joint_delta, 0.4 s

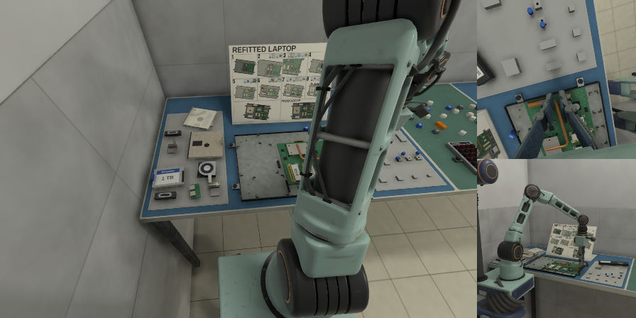R joints 2 27 -50 106 24 58 29, 370 -302 915, 0 1 -100, -100 1 0, 15. Torso joints 269. Base. Head -6 52. Camera -5 127 1399, 61 -6 -79, -10 -99 0

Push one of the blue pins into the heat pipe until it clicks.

R652585534364538559410503
